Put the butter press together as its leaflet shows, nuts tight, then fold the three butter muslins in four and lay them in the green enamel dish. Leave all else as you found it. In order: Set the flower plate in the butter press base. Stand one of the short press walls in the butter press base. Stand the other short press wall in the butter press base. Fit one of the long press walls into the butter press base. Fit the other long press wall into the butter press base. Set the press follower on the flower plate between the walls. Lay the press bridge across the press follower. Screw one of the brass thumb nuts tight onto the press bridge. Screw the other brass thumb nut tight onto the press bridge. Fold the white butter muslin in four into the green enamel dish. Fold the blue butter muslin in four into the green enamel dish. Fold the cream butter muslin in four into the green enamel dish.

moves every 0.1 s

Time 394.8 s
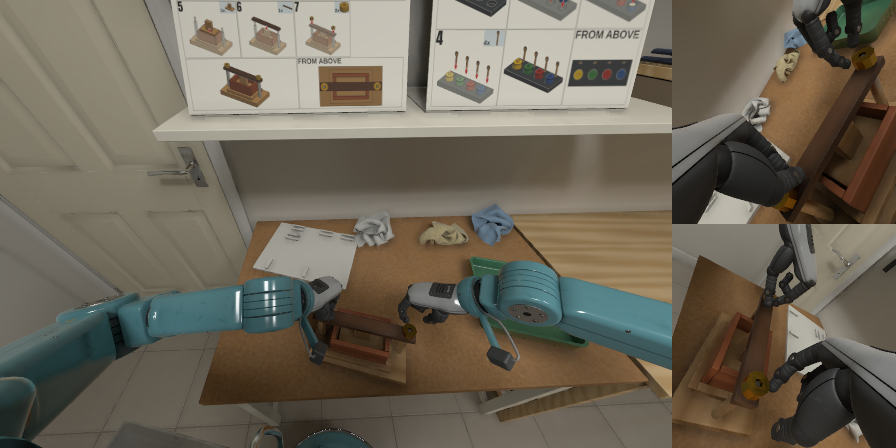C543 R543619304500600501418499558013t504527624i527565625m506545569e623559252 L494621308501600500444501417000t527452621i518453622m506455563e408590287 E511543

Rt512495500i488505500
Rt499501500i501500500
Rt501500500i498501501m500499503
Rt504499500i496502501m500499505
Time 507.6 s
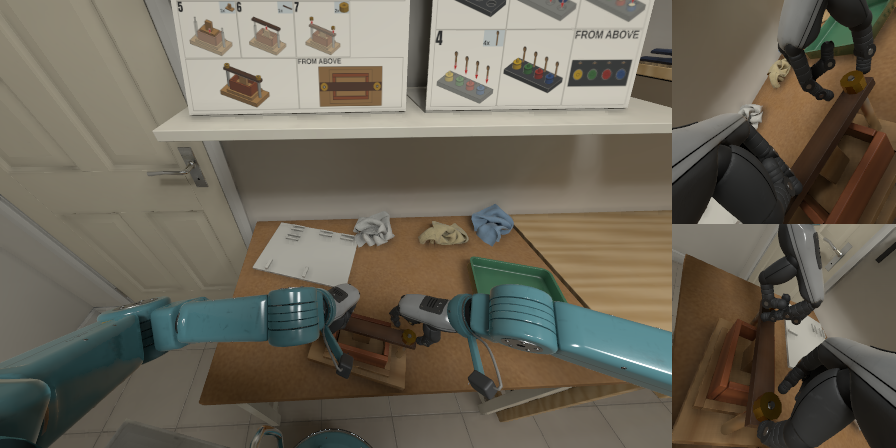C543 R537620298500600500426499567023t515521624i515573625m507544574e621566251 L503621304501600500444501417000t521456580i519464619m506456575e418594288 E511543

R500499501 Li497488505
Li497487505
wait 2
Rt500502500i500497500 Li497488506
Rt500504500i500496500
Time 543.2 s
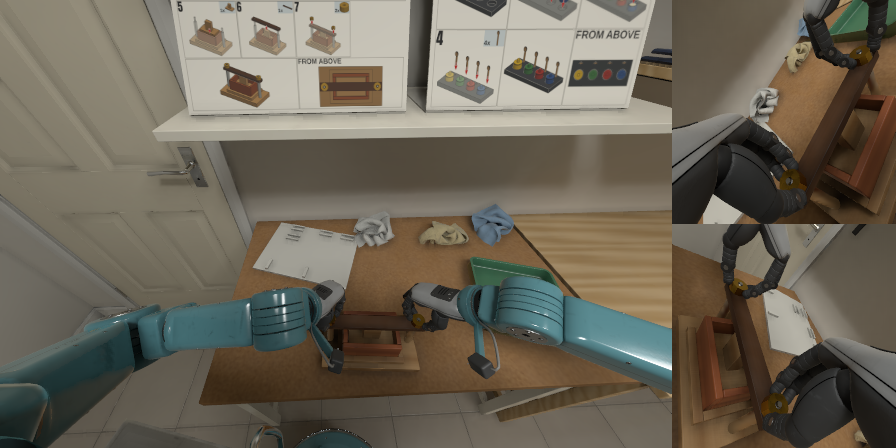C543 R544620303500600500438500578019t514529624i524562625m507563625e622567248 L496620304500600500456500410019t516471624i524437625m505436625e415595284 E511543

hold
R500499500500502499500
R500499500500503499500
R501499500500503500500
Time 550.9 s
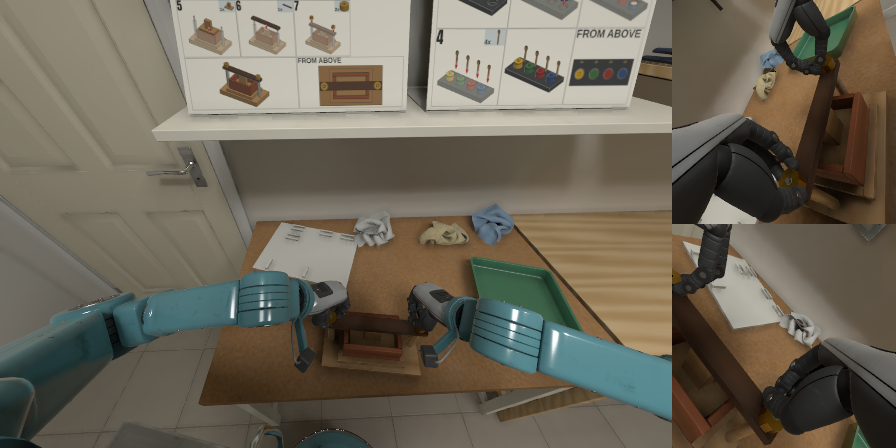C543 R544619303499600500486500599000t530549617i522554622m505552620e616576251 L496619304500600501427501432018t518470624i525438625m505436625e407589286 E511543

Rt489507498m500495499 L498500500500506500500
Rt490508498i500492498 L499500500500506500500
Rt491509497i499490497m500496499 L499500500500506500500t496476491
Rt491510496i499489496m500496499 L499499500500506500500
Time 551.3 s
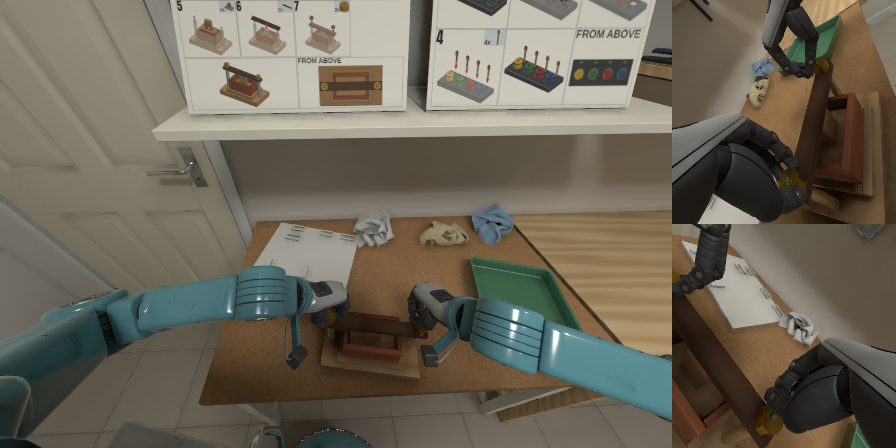C543 R544619303499600500486500599000t528550618i523555624m505549620e616576251 L496619304501600500422501438018t518470624i525438625m505436625e405588286 E511543

Rt490505499i499491498m501498501 L499500500500507501500
Rt490504499m501500501 L499500500500507500500t495475490
Rt490501501i499493498m500501502 L499500499500505500500
Rt491504499i499491497m500500501 L500500499500503500500
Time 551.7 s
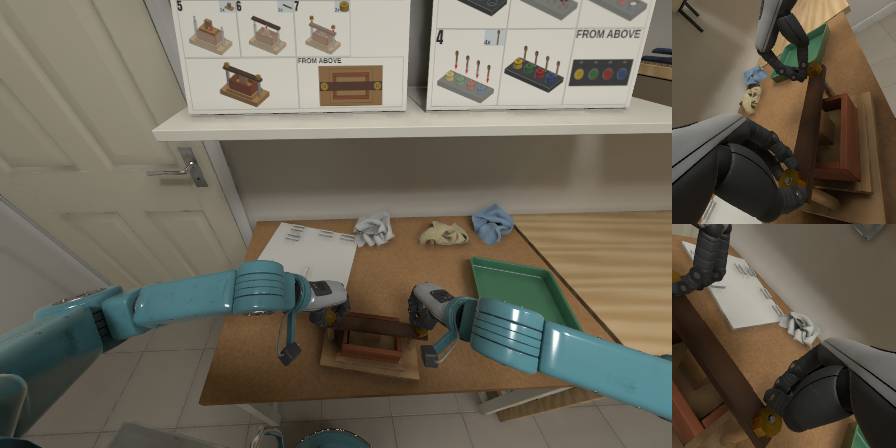C543 R544619303499600500486500599000t527549619i523555625m506548621e616576251 L496619304500600501417501444017t518469624i525438625m505436625e404586287 E511543

Rt491508497i499489496m500497499 L500500500500503500500
Rt492512495i498487495m500495498
Rt488493505i501496500m501503504 L499499500500502500500
Rm500507505 Lt494476490
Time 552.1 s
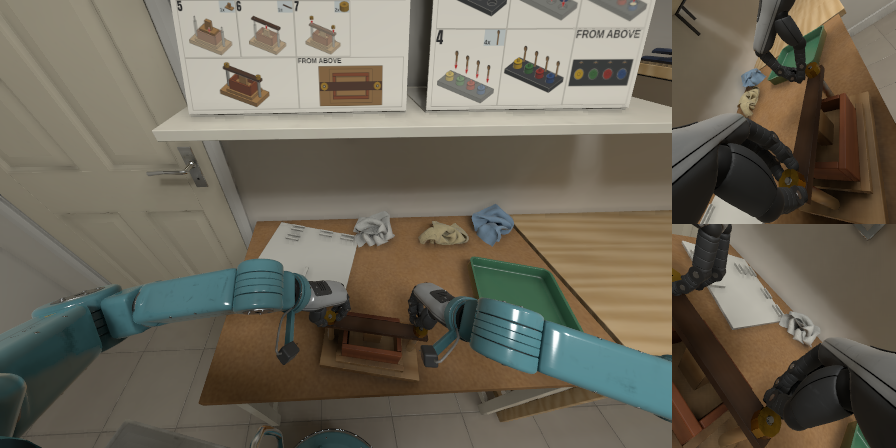C543 R544619303499600500486500599000t527548621i523556626m506545622e616576251 L496619305500600501416501446017t518469624i525438625m505436625e403586287 E511543

Rt488494504
Rt490500500i498492497m500498499
Rt492512494i496486495m499491495
R500500500500500500500t494522488i495481492m499486492 L500500500500500500500
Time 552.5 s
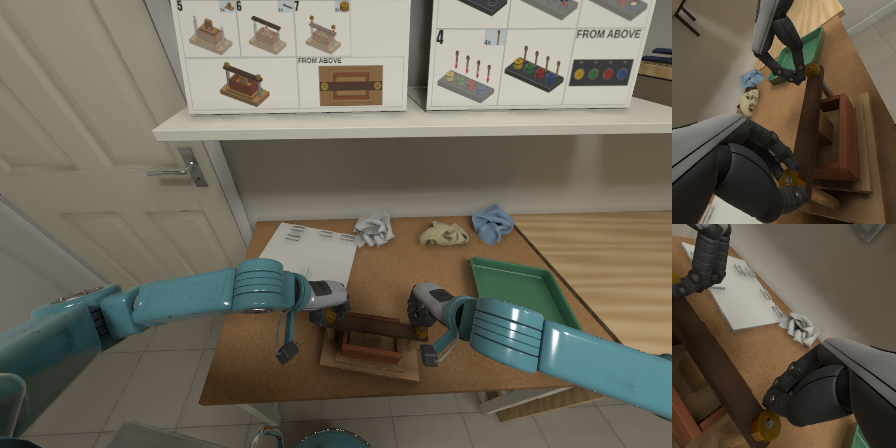C543 R544619303499600500486500599000t525547622i524556627m506547623e616576251 L496619304501600501415501447017t518469624i525438625m505436625e404586287 E511543

Lt493476491m501514494
Rm500493497
Rt497519489m500496499
Rt497518489i494482492
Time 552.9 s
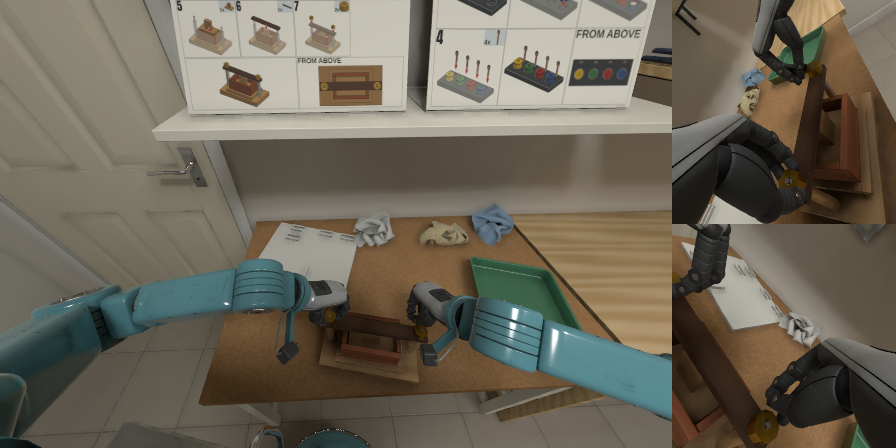C543 R544619304499600500486500599000t522550621i526556627m505538619e616576251 L496619305501600501416501446018t517470624i525438624m506436625e404586287 E511543

Rt496513492i495485494m500501501
Rt495505496i498488496m500505502
Rt495497500i501492498m501509505
Rt495492501i500496499m501510505 Lt493476491i497512496m500512495
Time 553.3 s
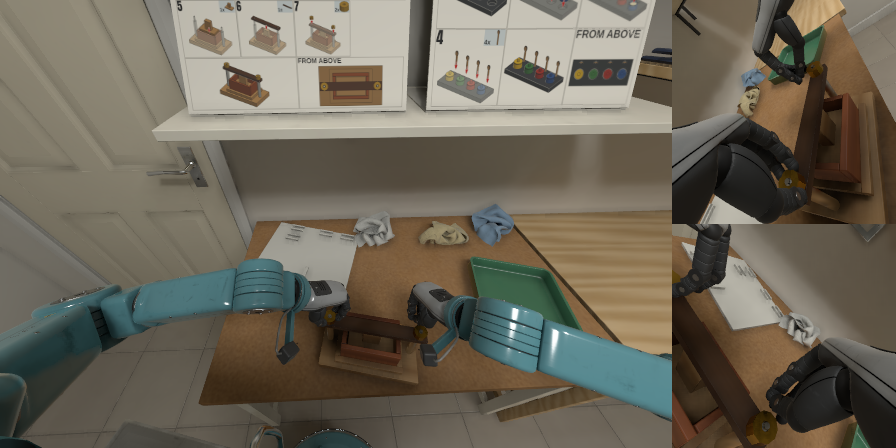C543 R543619303499600500486500599000t518548620i525555627m505541621e616576251 L496619305500600501416501446018t517470624i525439624m506436625e404586287 E511543

R500498500500499500500t497491502i499499500m501509504 L500500499500500500500t492479492i497511497m500511496
R500495500500498500500t497490502i500503500m501511503 L500500499500498500500t492481493i497510497m500510496
R500491501500496500500t497489502i500506501m501512503 L500500500500497500500t493482494i498509497m500510496
R500489501500494499500t497491502 L500500500500497500500t493483494m500510496
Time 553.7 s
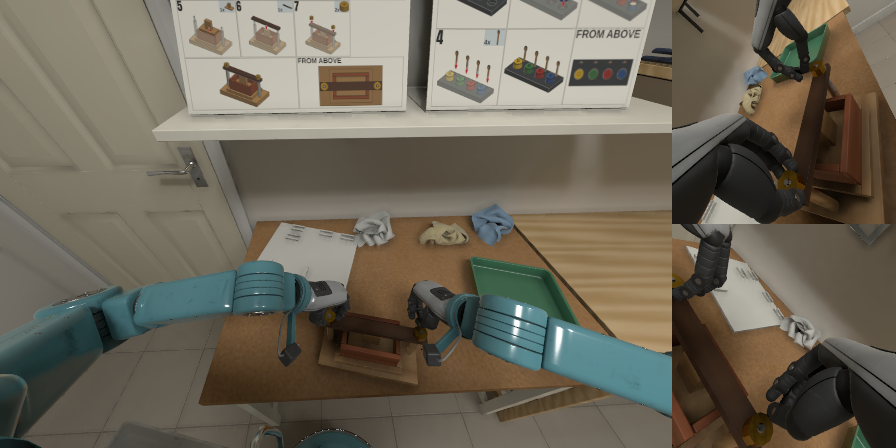C543 R543617304499600500483500599001t515538622i525557627m506553625e616575252 L496619305501600501418501443019t514471624i524438625m506436625e404586287 E511543

R500489500500493499500t499495501i500502500m500505501 Lt494483494
R500490499500493500500t500499501i500500499 Lt495484495i499508498
R500493498500493500500i500499499
R500497497500492500500
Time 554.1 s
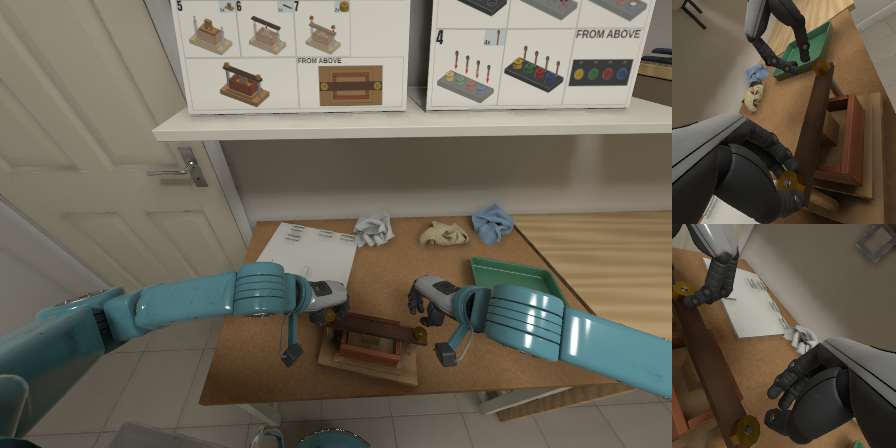C543 R543613303500600500473500596009t515534624i524559626m506557626e618571252 L496619305500600501419501442019t514471624i524439625m506436625e404587287 E511543

R501499496500492500500t500501500 Lt496484495i498507497
R501500496500492500500 Lm500509496
R500500496500492500500i499499499
R500500496500492500500t500501501
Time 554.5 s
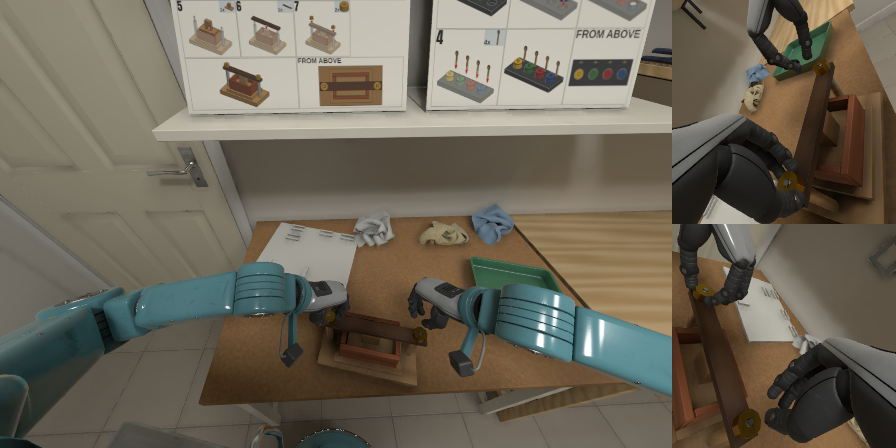C543 R544613302500600500462500592008t515535624i524558626m506557626e621569249 L496619304500600501419501442019t514471624i524439624m506436625e404587287 E511543

R500500495500492500500
R500500495500492500500
R500500496500493500500
R500500497500494500500
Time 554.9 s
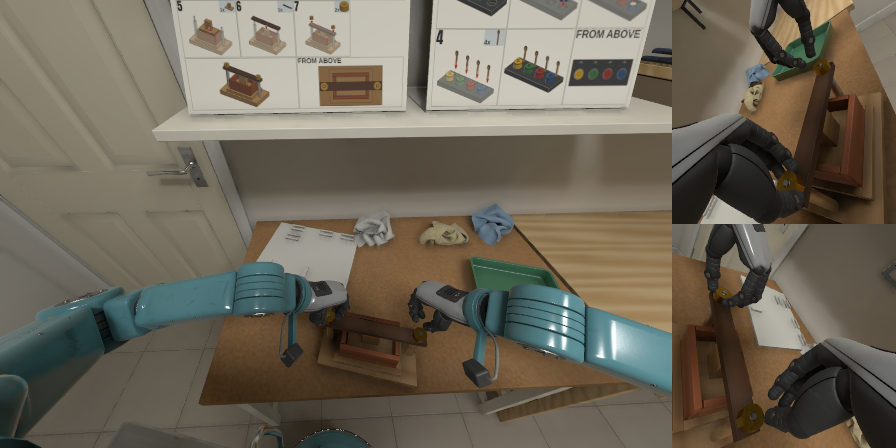C543 R544613300500600501451500587007t515536625i523557625m506557626e622568248 L496619305500600501418501442019t513471624i523439624m506436625e404587287 E511543

R500500497500496500500
R500500498500497500500 Lt498484495i499506498
hold
hold
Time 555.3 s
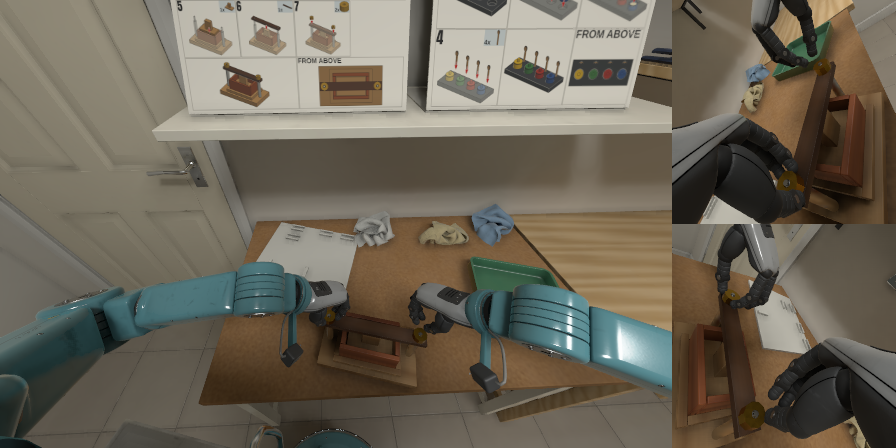C543 R544613299500600501447500585007t515536625i523557625m506557626e623567247 L496619305500600501418501442019t514471624i524439624m506436625e404587287 E511543

Rt500499500i500501500m500502500
Rt500493500i500507500m500507500
Rt500488500i500512500m500512500
Rt500484500i500516500m500516500
Rt500487500i500513500
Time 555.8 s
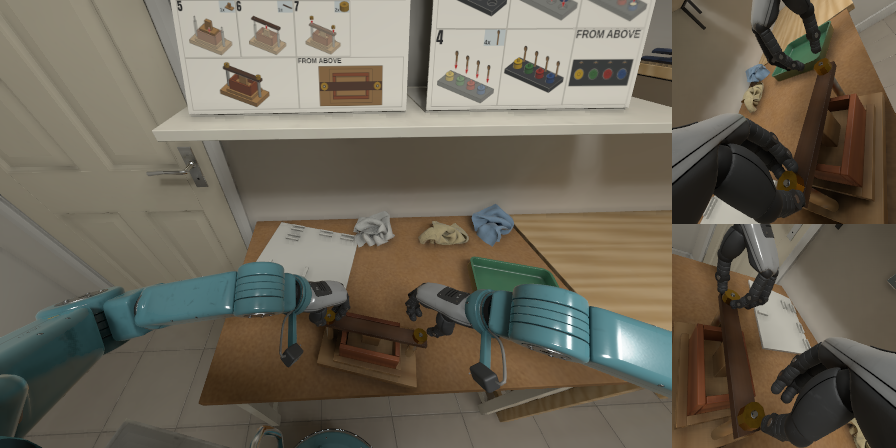C543 R544613299500600500447500585029t515525625i523569625m506569626e623567247 L496619305500600501418501442019t514471624i524439624m506436625e404587287 E511543

hold
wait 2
Lt499484495m500510496
hold
hold
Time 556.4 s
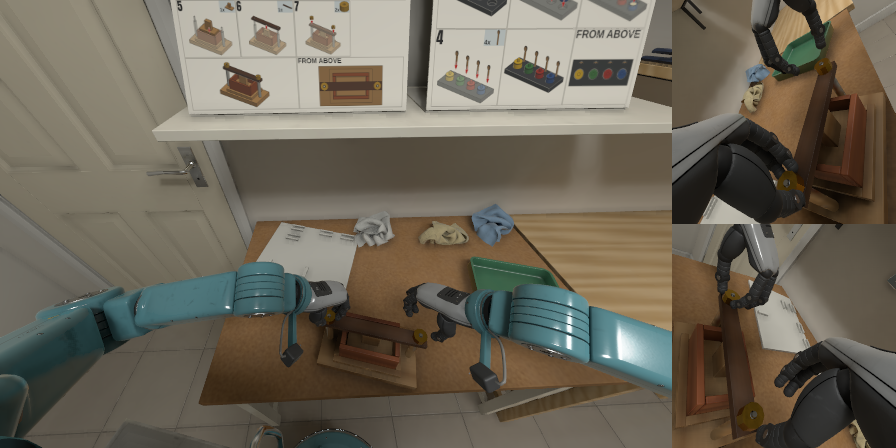C543 R544613299500600500447500585044t514517625i524576625m506576626e623567247 L496619304500600501418501442019t514471624i524439624m506436625e404587287 E511543

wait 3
R500500499500499500500
R500501499499498500500 Lt500484495
R501501499500497500500
R501501500500496500500
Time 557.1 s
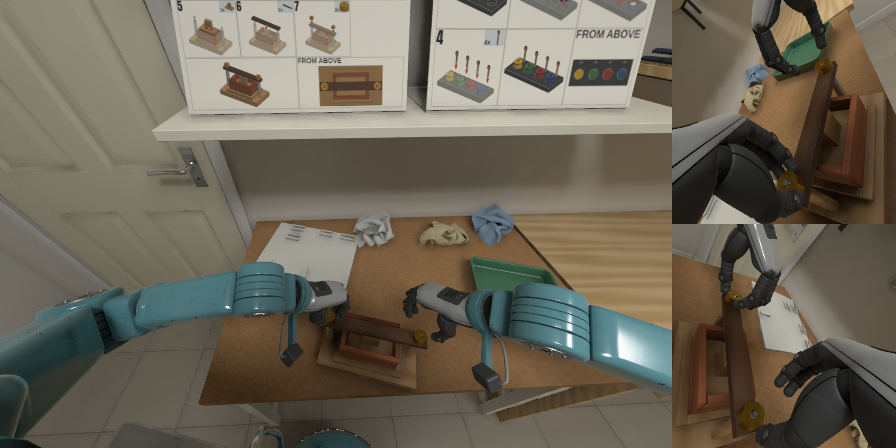C543 R544613299500600500445500583044t514517625i524576625m506576626e623567246 L496619304500600501418501442019t514471624i524439624m506436625e404587287 E511543

R500501499500496500500
R500500499500497500500
R500500499500497500500
R500500499500496500500
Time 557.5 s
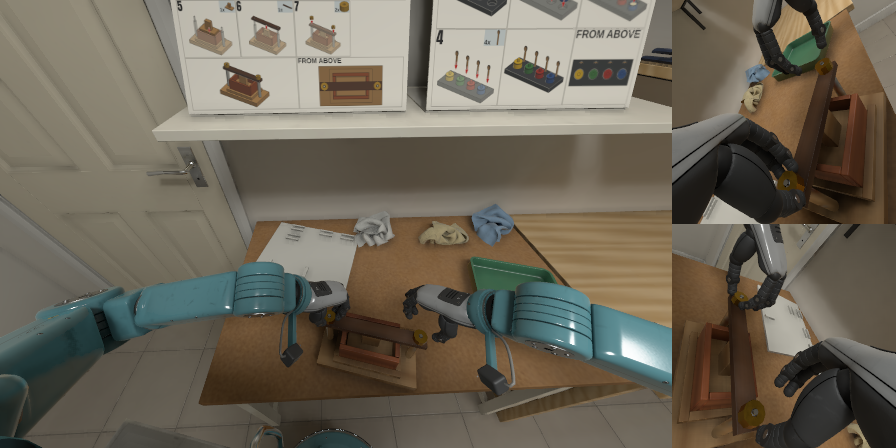C543 R544613298500600500441500580044t514517625i524576625m506576626e624566246 L496619304500600501418501442019t514471624i524439624m506436625e404587287 E511543

R500501499500496500500
R500501500500496500500
R500501500500496500500
R501500499500496500500 Lt501484495
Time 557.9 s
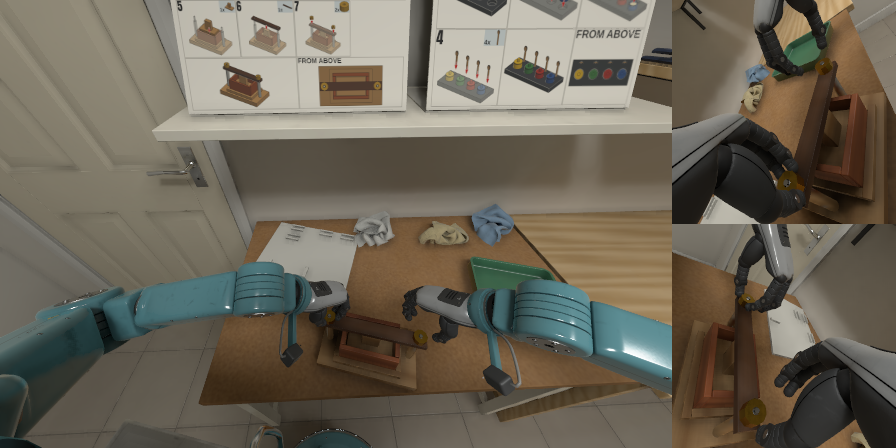C543 R544614298500600500436500577044t514517625i524576625m506576626e624565246 L496619304500600501418501442019t514471624i524439624m506436625e404587287 E511543

R501500499500497500500
R500501499499497500500
R500501499499496500500 Lt500489497i499504499m500508497
R500502499500496501500 Lt500490497
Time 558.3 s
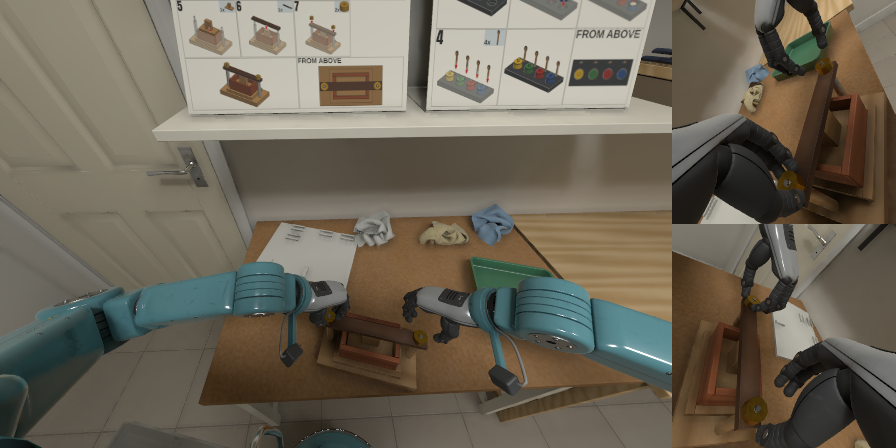C543 R544614297500600499432501573044t514517625i524576625m506576626e625564245 L496619304500600501418501442019t515471624i524439625m506436625e404587287 E511543

R500504499500497501500
R500508499500498500500 Li499504499
R500510500
R500509500
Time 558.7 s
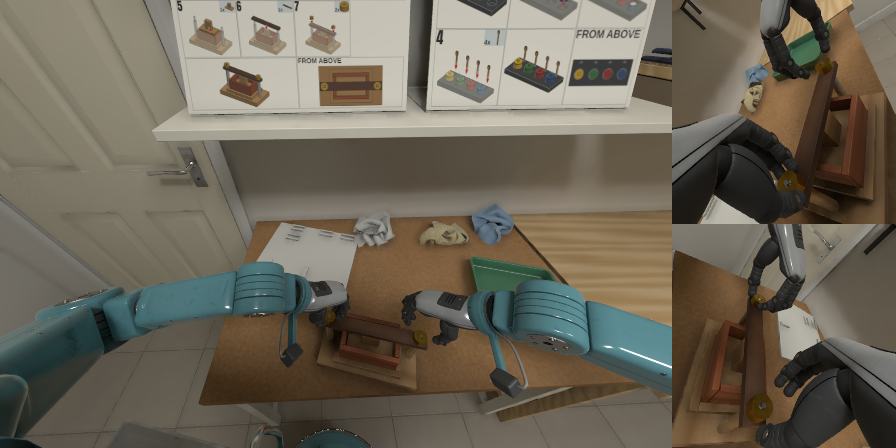C543 R544617297500600500429500571044t514517625i524576625m506576626e625565245 L496619304501600501418501442019t515472624i524438625m506436625e404587287 E511543

R500507500
R499506500
R499504500
R500502500
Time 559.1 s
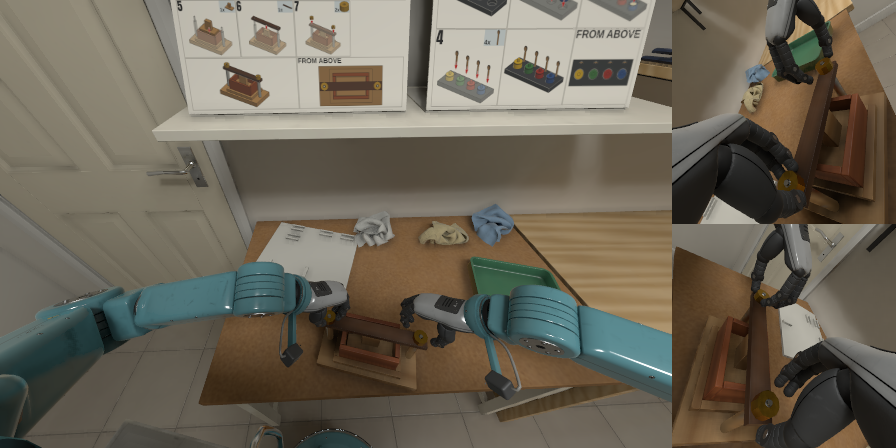C543 R544619297500600500430500571044t514517625i524576625m506576626e624567244 L496619304501600501418501442019t515472624i524438625m506436625e404587287 E511543

hold
hold
R500500499t501503500i500499500m500498500
R499500497
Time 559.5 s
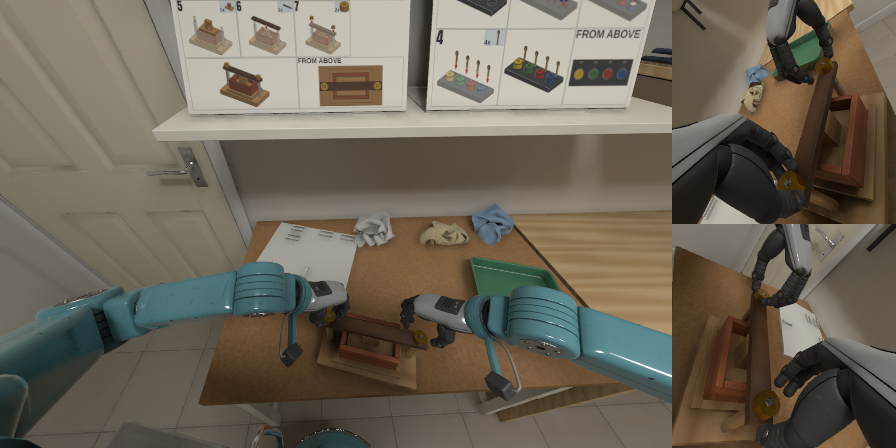C543 R544619297500600500430500571042t515518625i524576625m506575626e624567244 L496619304501600501418501442019t515472624i524438625m506436625e404587287 E511543

R498500495t501509499i500497500m500496499
R498500495t500502500i500497500m500498500
R498500495t500506499i500497500m500496499 Lt501489497
Rt500498500m500500501
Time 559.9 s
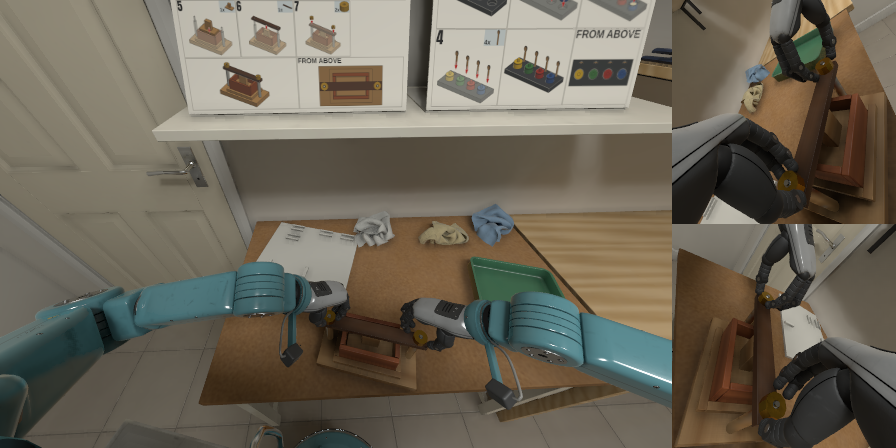C543 R543619295500600500430500571033t515524624i523573625m506571625e624567244 L496619304500600501418501442019t515472624i524438625m506436625e404587287 E511543

R500500498m500501500
R500500499
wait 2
Rt500504500i500496500m500495500
hold
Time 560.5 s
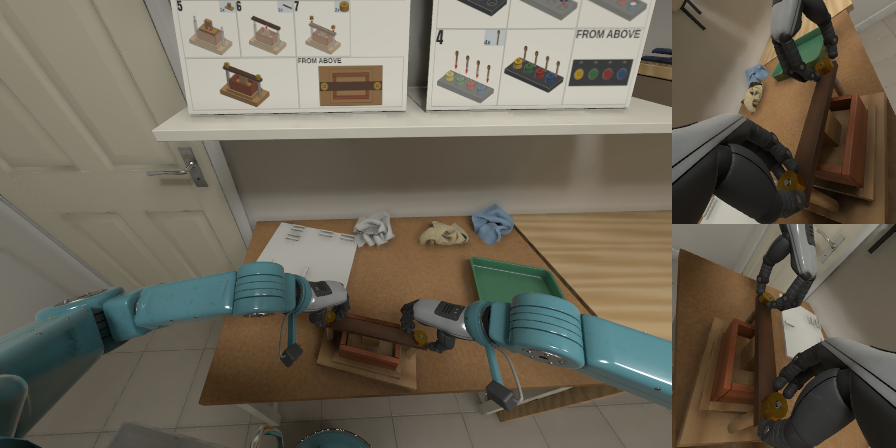C543 R543619295500600500430500571034t515522624i523571625m506572625e624567243 L496619304500600501418501442019t515472624i524438625m506436625e404587287 E511543

Rt500504500i500496500m500495500
Rt500504500i500496500m500495500
Ri500496500m500495500
Rt500504500i500496500m500495500
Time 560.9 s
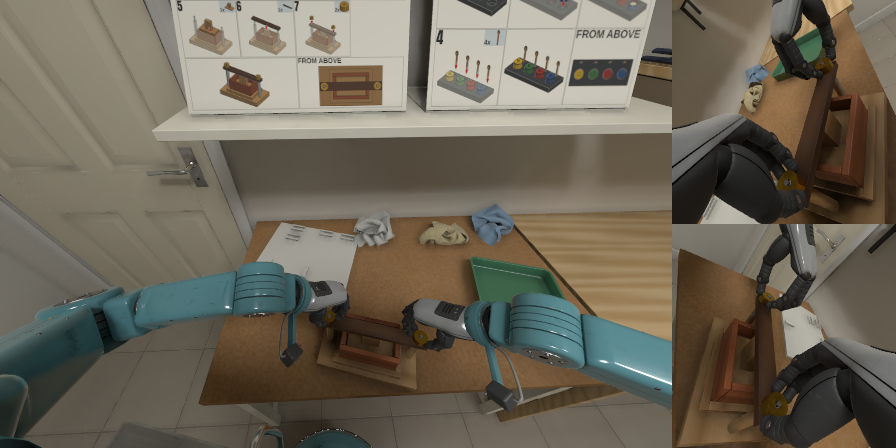C543 R543619295500600500430500571024t516527624i523566625m506565625e624567243 L496619304500600501418501442019t515472624i524438625m506436625e404587287 E511543

Rt500499500i500495500m500495500
Rt500503499i500499499m500499499
R500500500t500510498i500497499m500496498
Rt501517496i499495498m500494497
Rt501517495i499493498m500493497
Rt501517495i499492498m499492497
Rm499491497
Ri499492498
Rm500492497
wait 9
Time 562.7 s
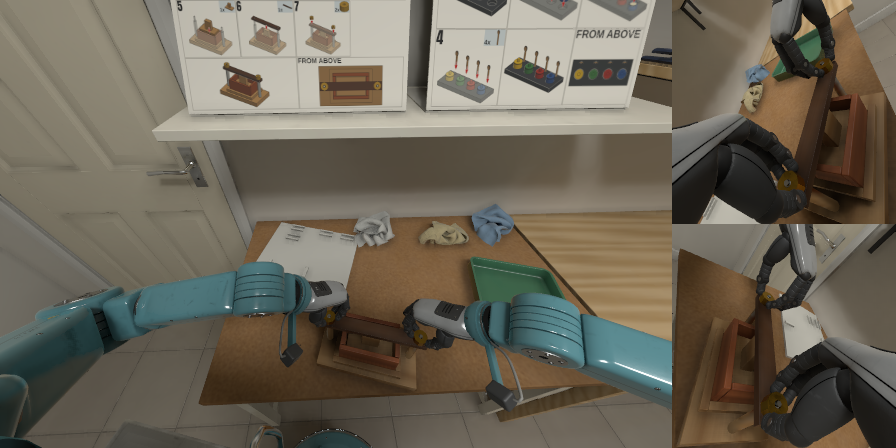C543 R543619295500600500430500571019t515529624i524564625m506563625e624567243 L496619304500600501418501442019t515472624i524439625m506436625e404587287 E511543

R500500501500499500500t503524491i498488496m500488495 Lt502483495i499506498m500510496
R500500502500498500500t503528489i497486495m500486494 Lt502481494i499507497m500511495
R501500504500497500500t503529489i497485495 Li499507498
R501499506500497500500e500495505 Lt502481494
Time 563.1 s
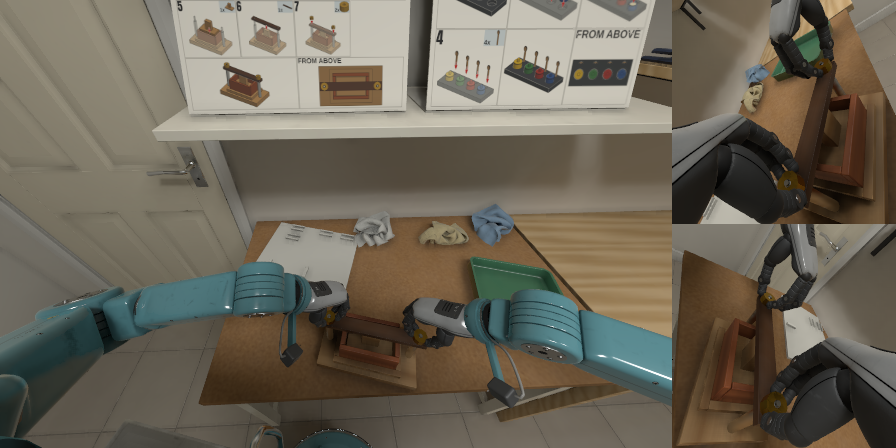C543 R543619296500600499427500569019t516529624i524563625m507562625e624567244 L496619305500600501418501442018t516471624i524439624m506436625e404587287 E511543

R501499508501497500500e500495505
R501500509501496500500
R502500509500496500500 L500500500500502500500
R502500510500496500500 L500500500500504500500t501478493i498508497m500512495
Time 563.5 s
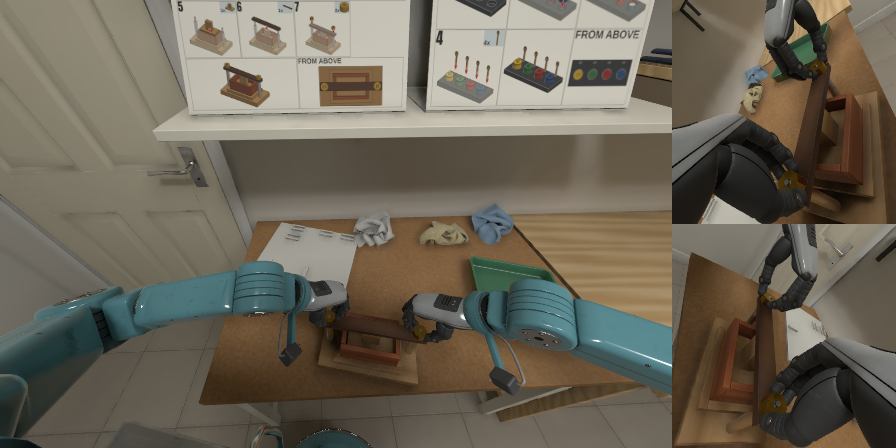C543 R544619298500600499424500564019t517528624i524563625m507561625e624565246 L496619305501600501417501444018t517471624i524439625m506436625e404586287 E511543

R501500510500496500500 L500500500500505500500t501475491i498510496m500513494
R501500510501496499500 L500501500500505500500t500473490i498511496m499515493
R501501511501496500500 L501501500500505500500
R501501511501496500500 L501501500500505500500
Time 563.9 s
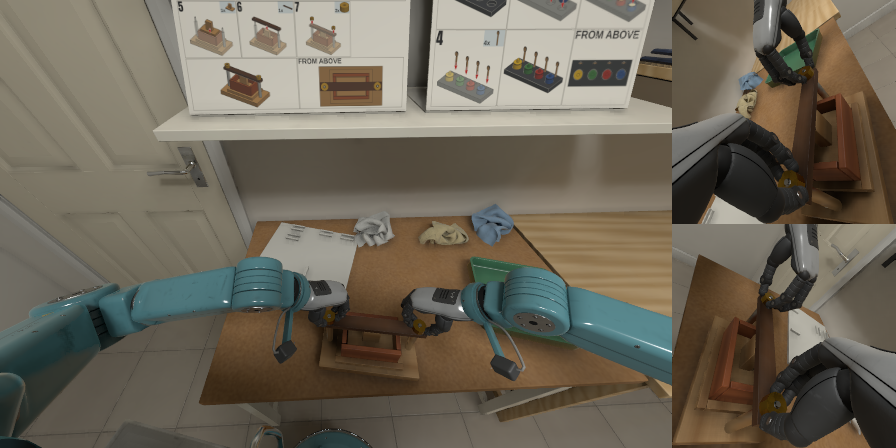C543 R544619301500600499420500560019t517528624i524563625m507561625e624564248 L496619305500600501414501450017t519470624i524439624m505437624e403585288 E511543

R501501510501497500500 L501501501500505500500t498474490
R501501509501497500500 L501501500499505500500
R501502508 L501501500499505500500
R501502507500499500500i498487496 L501501500500505500500t495474490
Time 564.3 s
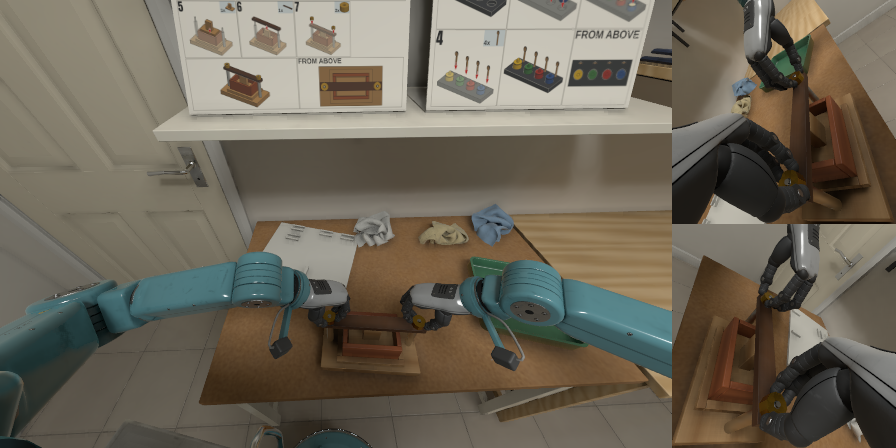C543 R544619303500600500417500556019t517528624i524562625m507561625e623564250 L496619305500600500411500455016t521470624i524439625m504438624e403584288 E511543

L500501500500504500500
L500501500500503500500
R500501503501500500500 L500501501500503500500t493475490
hold
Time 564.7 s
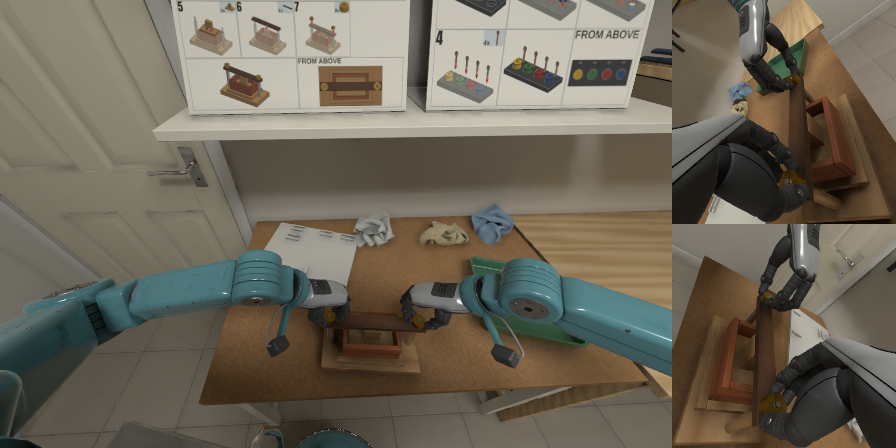C543 R544619303500600499417501556019t517528624i524562625m507561625e623564250 L496619305500600500409500458016t521469624i524439625m504438624e402583289 E511543

L500501501500502500500t491475490
L500501500500502500500
L500501500500503500500
Lt490475490
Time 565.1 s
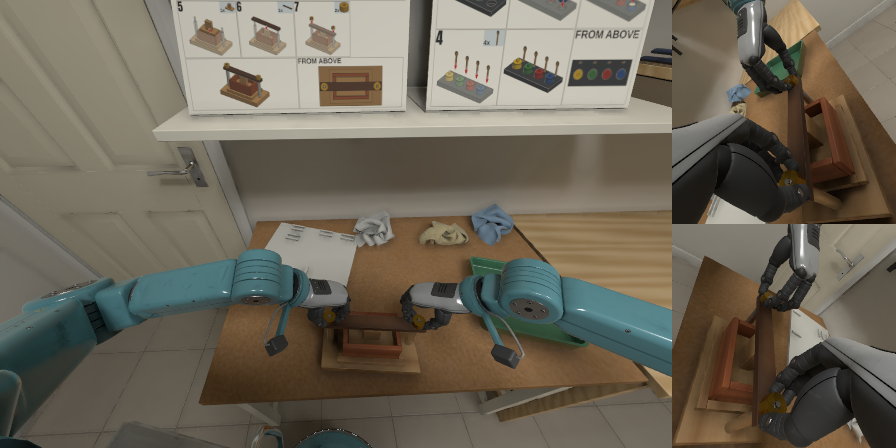C543 R544619303500600499417501556019t517528624i524562625m507561625e623564250 L496619305500600501408500460016t521469624i524439625m504438624e402583289 E511543

L500501501500503500500
hold
L500501501500503499500t488475490m502513494
hold
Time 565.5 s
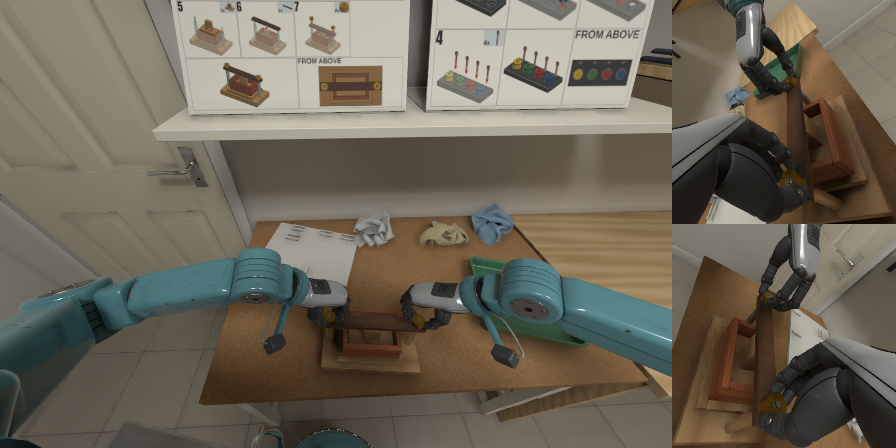C543 R544619304500600499417501556019t517528624i524562625m507561625e623564250 L496619305501600501407501462017t521470624i524438625m505438624e402582289 E511543

R500500501500500500500 L500500501500500500500
Lt487474490
Rt501531488
Lt487474489
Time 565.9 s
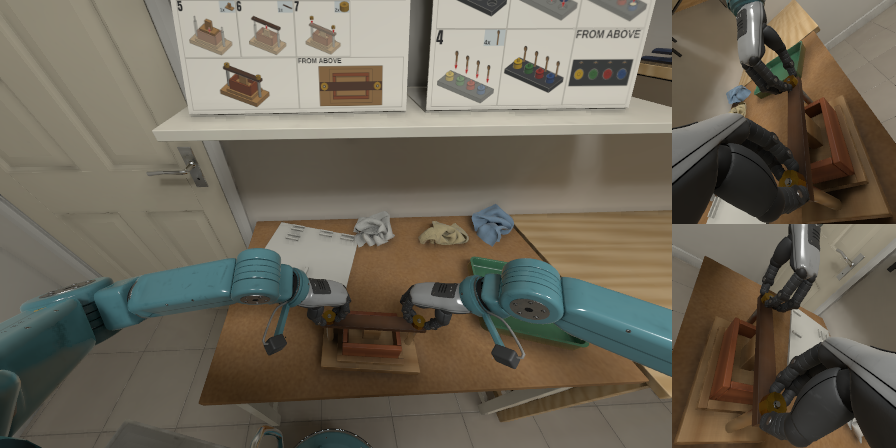C543 R544619303500600499417501556019t517528624i524563625m507561625e623564250 L496619305500600501408501461017t519470624i524439625m506437625e402583289 E511543

R500500501
Rt501528490i498488496m499489495 Lt493477491i498509497m500513494
Rt500513497i499495499m499495498 Lt495489497i499504499m500506498
Rt500499500i500501500m500501500 Lt501500500i500499500m500501500
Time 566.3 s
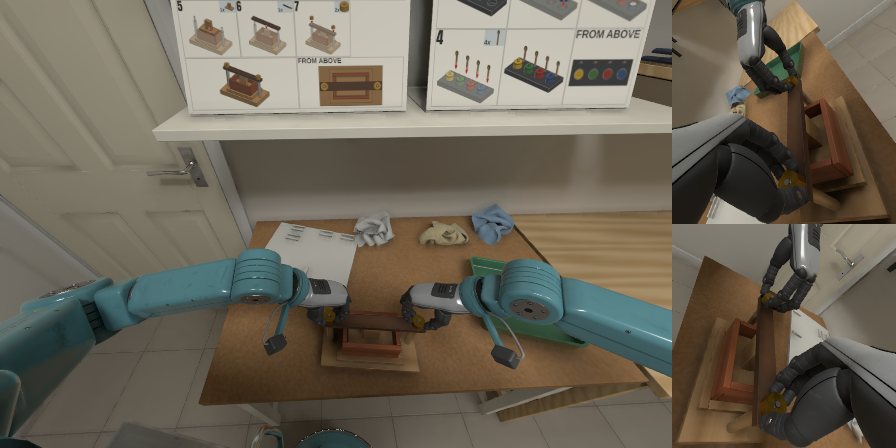C543 R544619303500600499417501556020t517528625i524563626m507562625e623564250 L496619305501600501408501461018t518471624i524439625m506436625e402583289 E511543

Rt500499500 Lt501501500i500499500m500499500
Rt500499500i500502500m501502500 Lt500501500i500498500m500498500
Rt500499500i500502500m500502500 Lt499502500i500498500m500498500
Rt500497500i500504500m500504500 Lt499503500i500496500m500496500
Rt499492500i500509500m500510500 Lt497510499i500490500m500490499
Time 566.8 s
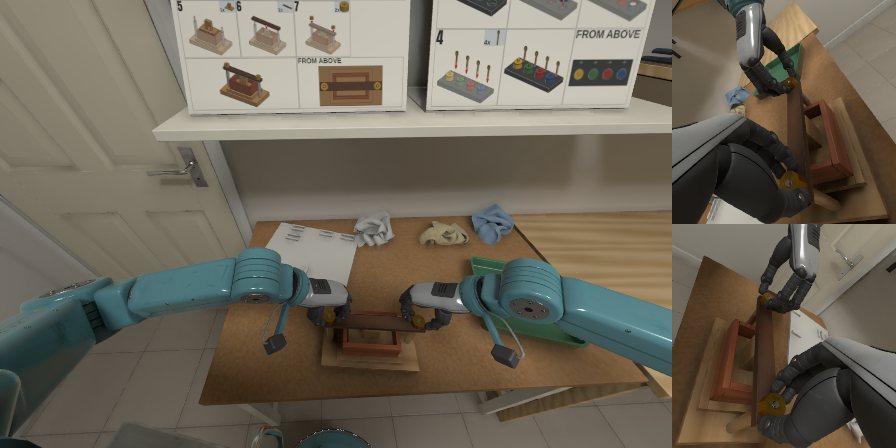C543 R544619303500600499417500556026t517525625i524566626m507565626e623564250 L496619305501600501407501462024t519474624i524436625m506433625e402582289 E511543

Rt499489500i499511500m500513500 Lt497511500i500487500m500489500
Rt499493500 Lt497508500
Rm499505500
Li499498500
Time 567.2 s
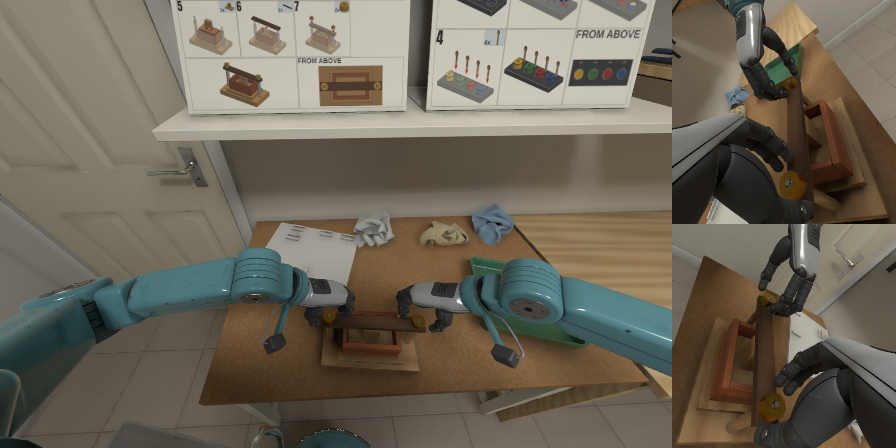C543 R544619303500600499417501556047t516516625i524577626m507577626e623564250 L496619305501600501407501462046t516484624i524423625m506422625e402582289 E511543

Lm501500500
Lt499500500
hold
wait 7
R500494500t500498500i500503500m500503500 L500494500t500504500i500496500m500496500
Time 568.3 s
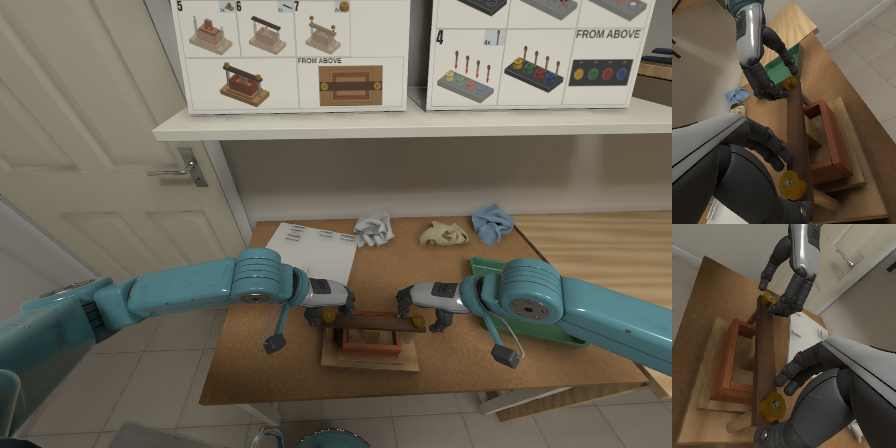C543 R544619303500600499417501556047t516516625i524577626m506578626e623564250 L496619305501600501407501462047t515484624i524422625m507422625e402582289 E511543

R500487500t500492500i500508500m500508500 L500486500t500510500i500490500m500490500
R501479500t500487500i500513500m500513500 L501476501500499500500t500512500i500488500m500488500
R502474500500501500500 L502471505500497500500
R507470500500504500500 L505473515500493500500t500505500
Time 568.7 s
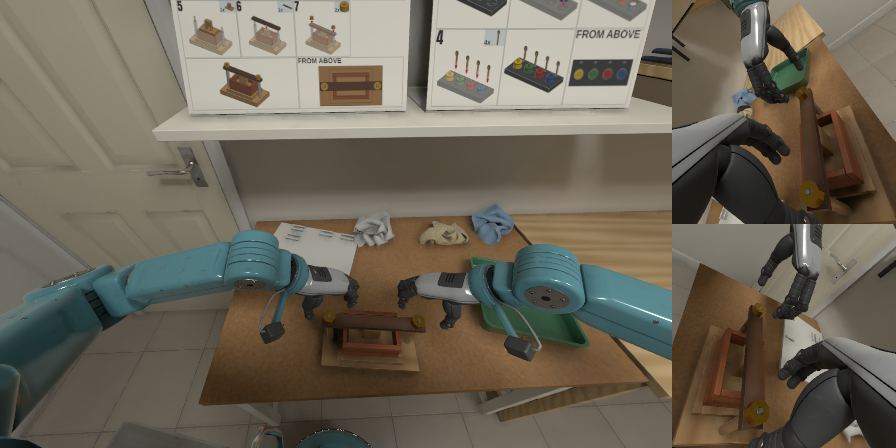C543 R545609303500600500418500557071t515504625i524590626m506590626e624561250 L496609306501600501409501459070t515496624i524410625m507410625e403580292 E511543

R513469500500508500500 L508479526500489501500
R520471500500511500500 L510485531499486501500
R523475500500513500500 L510488533500485500500
R524476500500513500500 L510490533500485500500
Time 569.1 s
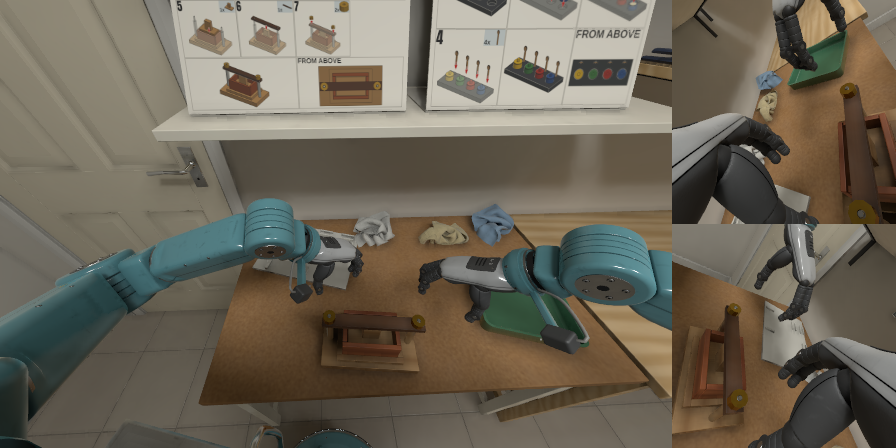C543 R553598303500600500428500570073t515502625i524591626m506591626e628554244 L500602319500600500419500442072t515497624i524410625m507410625e411578298 E511543

R524476500500513500500 L510491534500485500500
R524476500500513500500 L510491534500484500500
R524477499500513500500 L510490534501484500500
R524476499500513500500 L510490533501485500500
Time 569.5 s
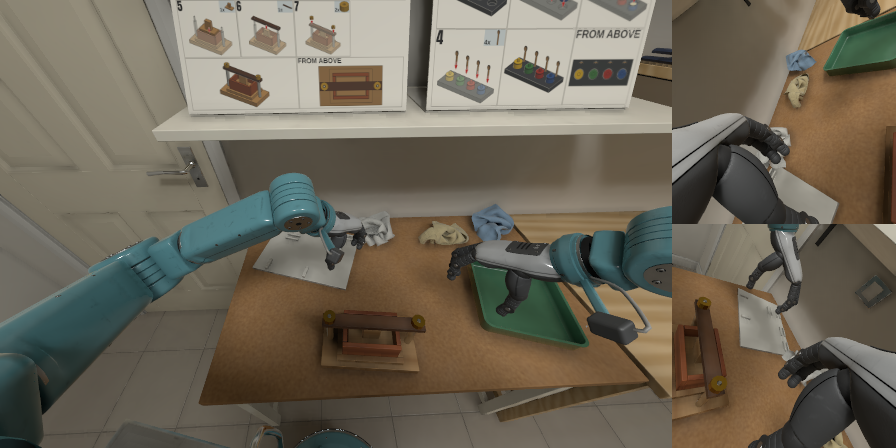C543 R564587303500600500443500582074t515502625i524591626m506591626e631548237 L505598334500600500434500425072t515497624i524410625m507410625e420576303 E511543

R524476500500514500500 L511490533501485500500
R524476500500514500500 L511491533500485500500
R524477500499513500500 L510491532500485500500
R521480500500511500500 L509492528501487500500
